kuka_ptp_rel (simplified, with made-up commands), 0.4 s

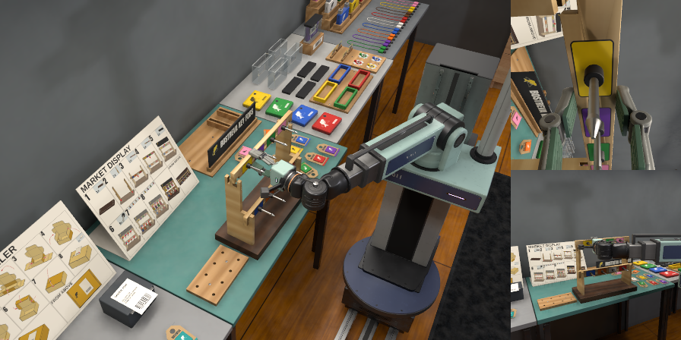R joints 25 90 41 39 -90 -78 0, 492 -447 1118, -22 -98 0, 0 0 100, 39. Torso joints 626. Base. Camera 1497 107 2148, -64 -35 -68, -48 87 0

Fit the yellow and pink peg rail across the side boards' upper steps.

PTP_REL {A1 0.01, A2 -0.98, A3 0.1, A4 0.1, A5 -0.21, A6 0.00, A7 1.01}
GRIP(28.3)
